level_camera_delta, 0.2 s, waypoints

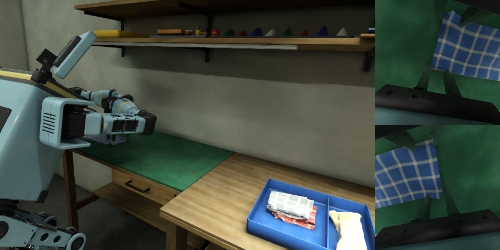R -421 469 1326, -2 100 4, 86 4 -50, 32. L -362 469 1425, -6 100 0, -86 -5 50, 32. Base. Camera 513, 1 27 96, 100 -5 0

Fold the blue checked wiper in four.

R501502500 L500502500500500500500 B500500500
